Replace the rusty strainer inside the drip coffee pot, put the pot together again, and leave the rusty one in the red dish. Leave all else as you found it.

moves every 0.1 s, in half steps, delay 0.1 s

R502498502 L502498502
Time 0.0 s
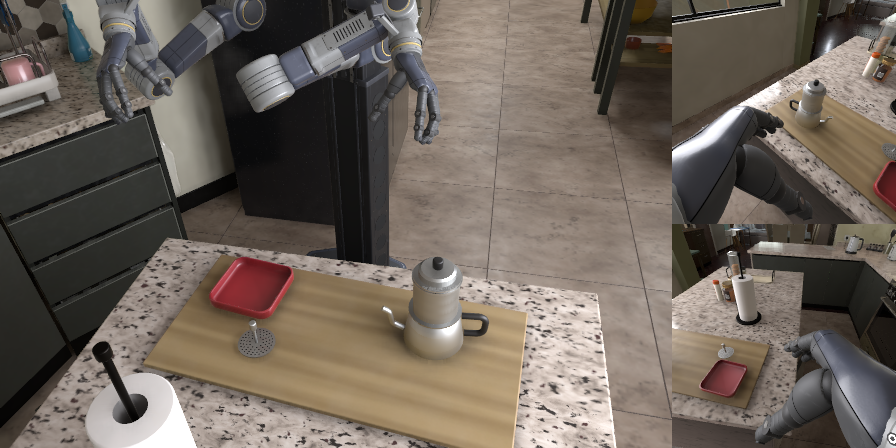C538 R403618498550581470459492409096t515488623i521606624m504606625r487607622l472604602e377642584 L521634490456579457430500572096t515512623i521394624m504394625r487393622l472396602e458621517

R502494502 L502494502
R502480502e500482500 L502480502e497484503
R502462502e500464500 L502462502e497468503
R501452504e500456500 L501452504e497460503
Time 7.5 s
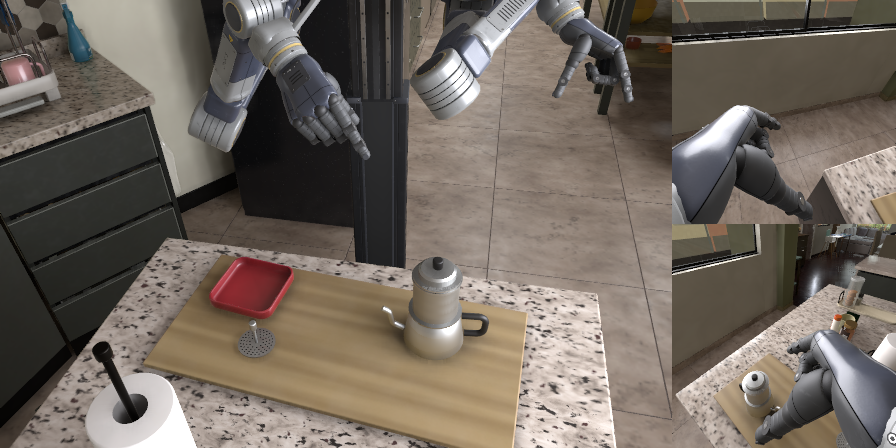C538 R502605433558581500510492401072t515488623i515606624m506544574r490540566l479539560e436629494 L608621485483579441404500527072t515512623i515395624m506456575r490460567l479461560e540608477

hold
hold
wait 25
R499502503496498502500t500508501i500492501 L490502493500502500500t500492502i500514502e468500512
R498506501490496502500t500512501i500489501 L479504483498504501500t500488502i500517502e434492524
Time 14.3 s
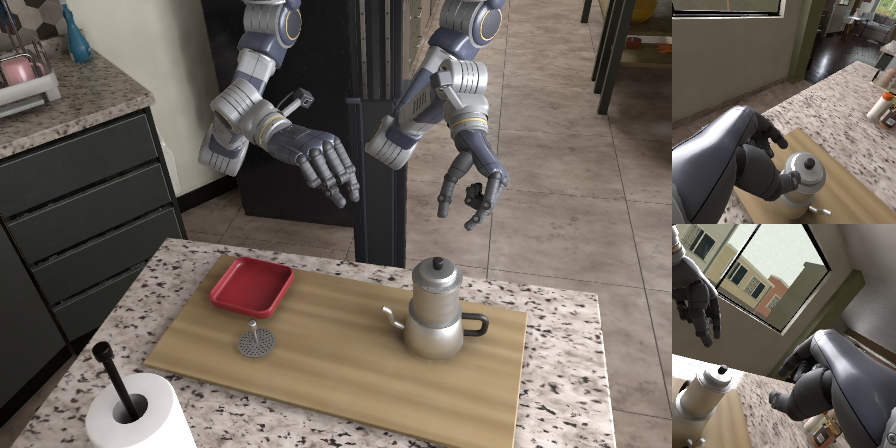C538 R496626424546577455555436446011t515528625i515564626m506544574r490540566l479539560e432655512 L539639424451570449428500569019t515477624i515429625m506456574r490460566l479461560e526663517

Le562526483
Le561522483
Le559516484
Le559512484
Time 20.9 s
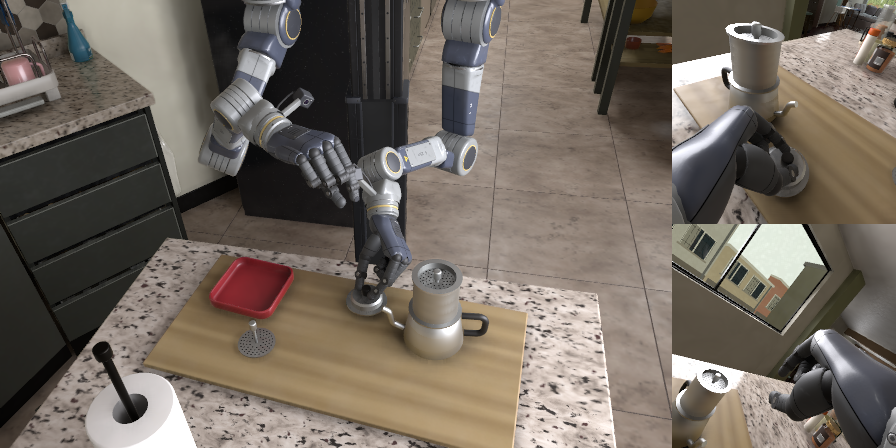C538 R496626424546577455555436446011t515528625i515564626m506544574r490540566l479539560e432655512 L503686435448570451431500572008t515469624i515437626m506455563r490457556l478458551e558680537

Lt500510500i500492500m500501503l500501502
Lt500507500i500493500m500501507r500502507l501502505
Lt500501500i500497500m500500506r500500504l500501504
L501496502i499499500m500500506r500500502
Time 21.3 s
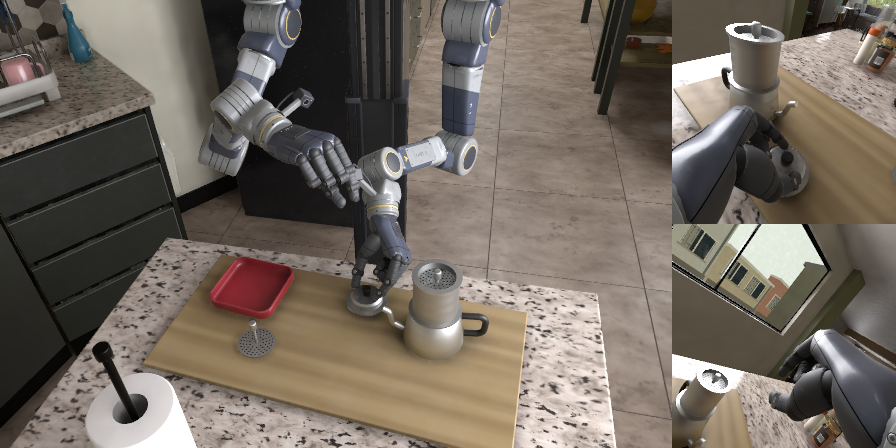C538 R496626424546577455555436446011t515528625i515564626m506544574r490540566l479539560e432655512 L503686435448570451431500572020t515478624i515430625m506456568r490459561l479460555e558680537

L504486505m500500505r500500502l500500502
L508474507i500501500m500500502
L512454508m500500502r500500502l500500502
L516434506r500500502
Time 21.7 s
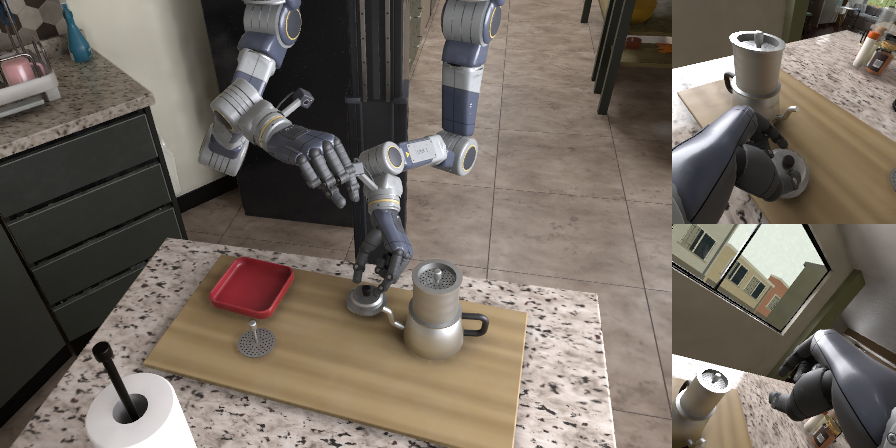C538 R496626424546577455555436446011t515528625i515564626m506544574r490540566l479539560e432655512 L505681436448570451431499572019t516477624i515429626m507457573r490459564l478461558e557680536

L519418498
L520410491r500501501l501500501
L524406485
L532408483
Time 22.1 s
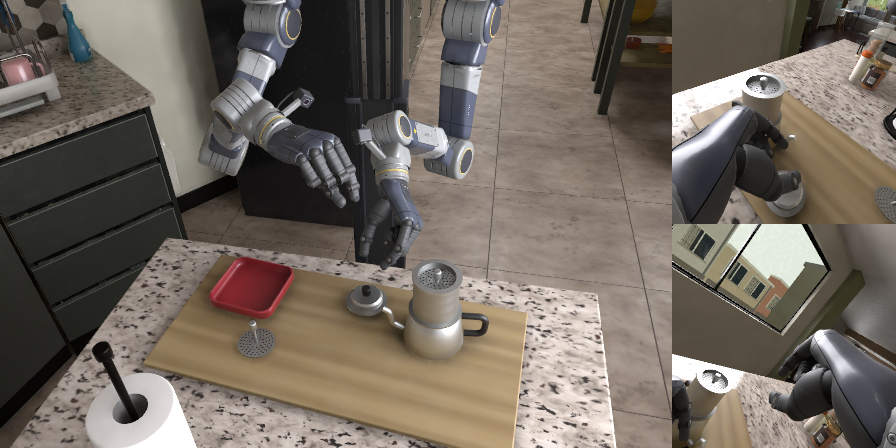C538 R496626424546577455555436446011t515528625i515564626m506544574r490540566l479539560e432655512 L509662434448570451431500572019t516477624i515430626m507457574r490460566l479461559e553677528

L547418478499498498500
L560432473e498478448
L574454469500498500500
L584472468500496500500
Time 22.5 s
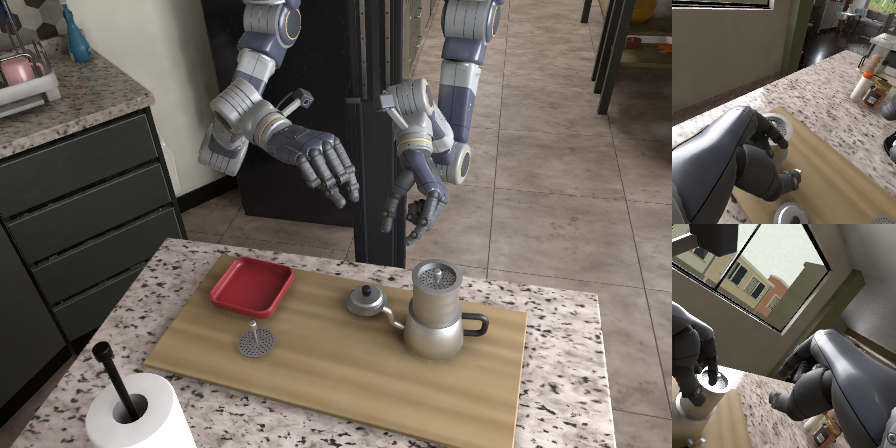C538 R496626424546577455555436446011t515528625i515564626m506544574r490540566l479539560e432655512 L522647428449571450430500571019t516477624i515430626m507457574r490460566l479461559e551673517

L581486470
L570496475498498501500
L552500483498498501500
L533500491
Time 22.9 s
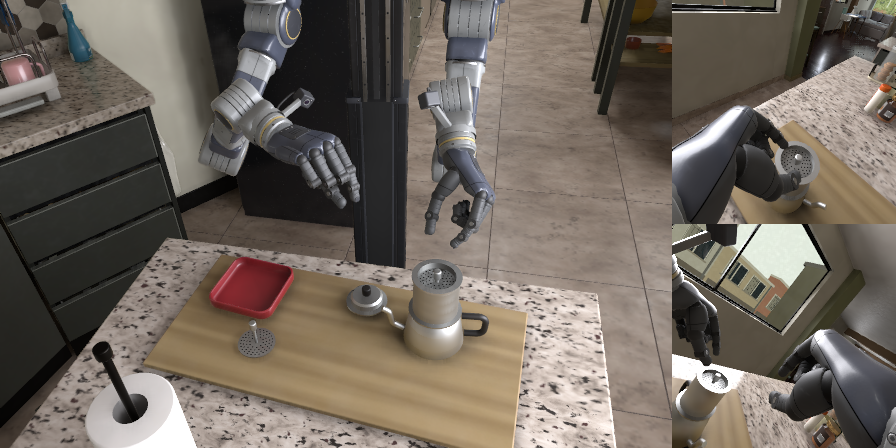C538 R496626424546577455555436446011t515528625i515564626m506544574r490540566l479539560e432655512 L537646422450570449429500570019t516477624i515430626m507457574r490460566l479461559e555672514

L516500497500498500500
hold
hold
hold
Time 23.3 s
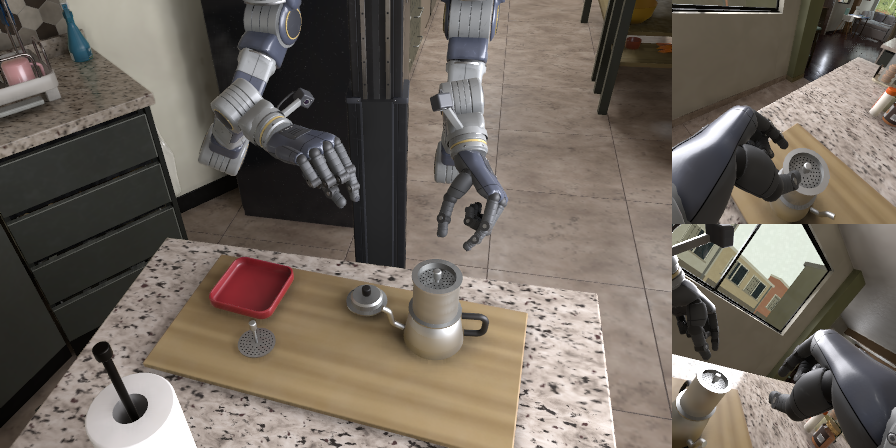C538 R496626424546577455555436446011t515528625i515564626m506544574r490540566l479539560e432655512 L539646421450570449428500570019t516477624i515430626m507457574r490460566l479461559e555672514

hold
hold
L496498502
hold
hold
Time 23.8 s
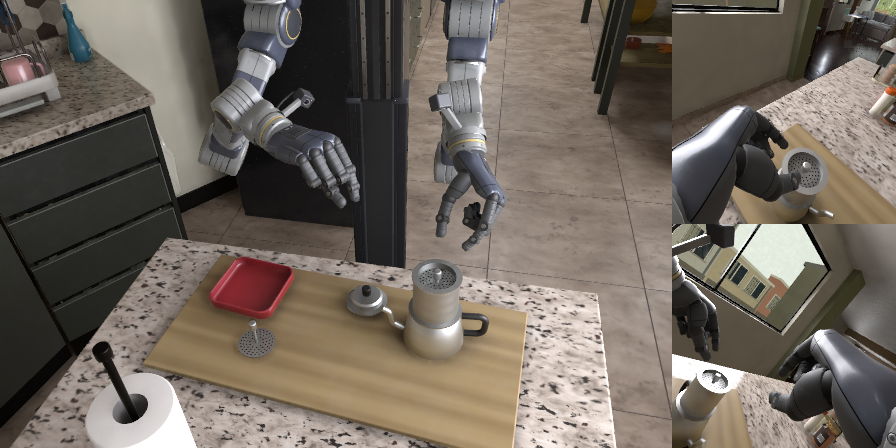C538 R496626424546577455555436446011t515528625i515564626m506544574r490540566l479539560e432655512 L538646421450570449428500570019t516477624i515430626m507457574r490460566l479461559e555672514

hold
L497508497t500498500i500503500
L491516491t500493499i501507499m500500498r500499499l500500499
L484524485t500498500i500502500m499500500r500499500l500501500
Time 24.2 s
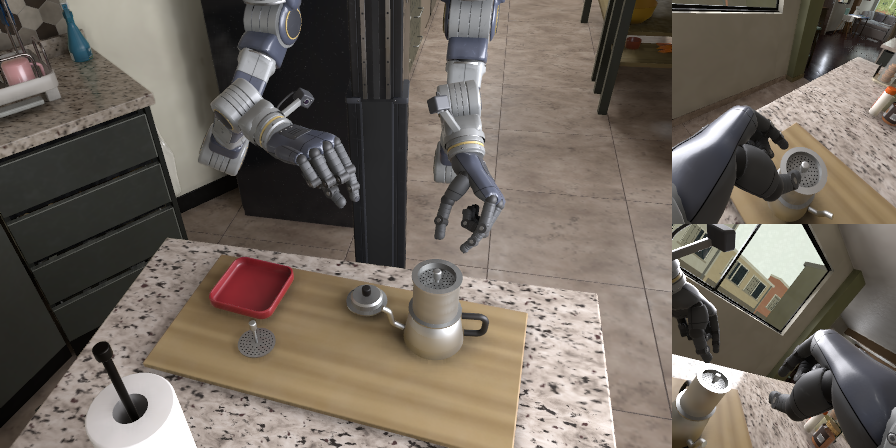C538 R496626424546577455555436446011t515528625i515564626m506544574r490540566l479539560e432655512 L538647420450570449428500570017t516476624i515431626m507457574r490460566l479461559e555672514

L482530480t499500500
L479532479m500500501r500500501l500500501
L480530480i499499500
L485522487
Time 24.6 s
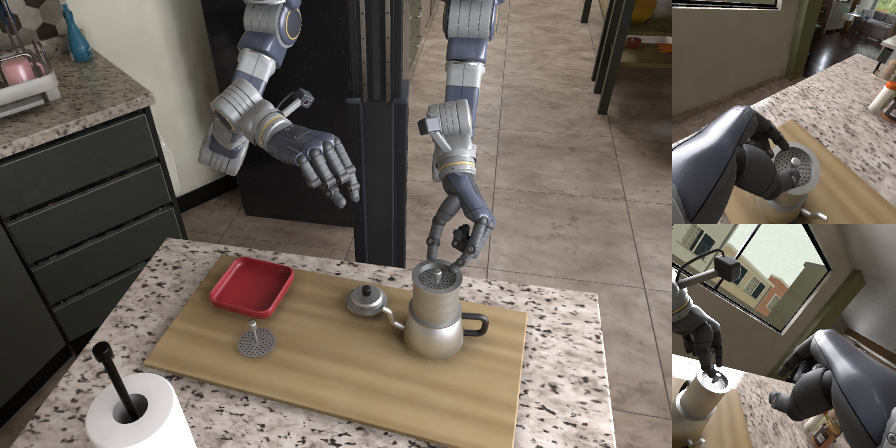C538 R496626424546577455555436446011t515528625i515564626m506544574r490540566l479539560e432655512 L533655415450570449428500570015t515474624i515432626m506457574r490459566l479461560e554673516

L490516492
hold
hold
L501498502
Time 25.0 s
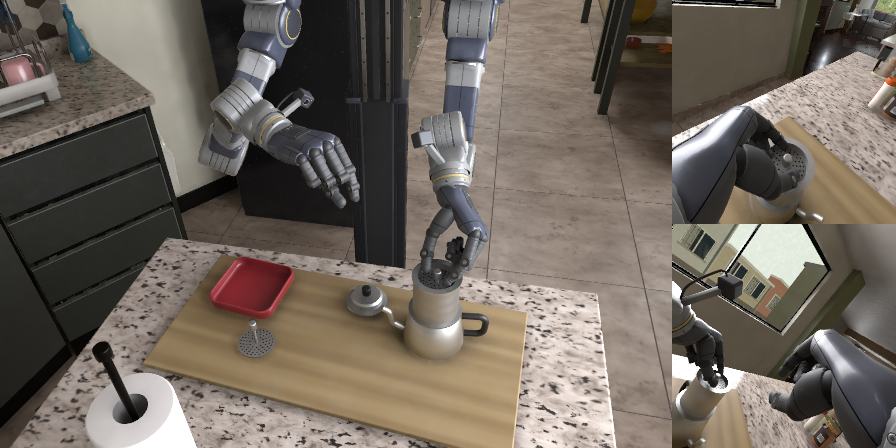C538 R496626424546577455555436446011t515528625i515564626m506544574r490540566l479539560e432655512 L531657413450570449428500570015t515474624i515432625m506457574r490459566l479461560e554673516

Lt500496500i500505500
hold
Lt500496500i500506500
Lt500496500i501506500
Li501506500
